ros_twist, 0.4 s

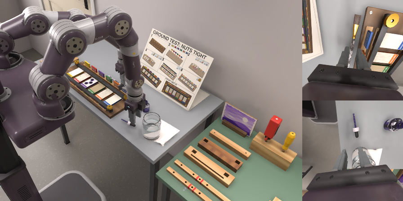R 377 -251 924, 0 0 -100, 98 20 0, 36. L 557 21 886, -1 1 -100, -100 4 1, 25. Base. Camera -209 -896 1828, 54 50 -68, 70 -72 2

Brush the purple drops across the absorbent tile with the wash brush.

right_twist: {linear: {x: 0.000, y: -0.001, z: 0.000}, angular: {x: 0.00, y: 0.00, z: 0.00}}
right_gripper: {position: 0.036}
left_twist: {linear: {x: 0.004, y: -0.006, z: -0.028}, angular: {x: 0.00, y: 0.00, z: 0.01}}
left_gripper: {position: 0.025}
cmd_vel: {linear: {x: 0.000, y: 0.000}, angular: {z: 0.000}}
